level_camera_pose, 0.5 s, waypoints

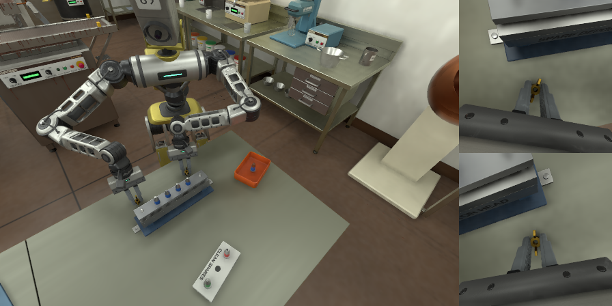R -322 725 425, 19 94 -28, -82 0 -57, 16. L -154 725 568, 10 94 -33, -95 0 -31, 16. Base. Camera 741, 3 73 68, 100 -4 0
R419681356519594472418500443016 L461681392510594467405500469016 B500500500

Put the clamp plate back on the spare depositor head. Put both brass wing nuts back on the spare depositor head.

R421676354518594471415500447009 L463676390509594467404500473009
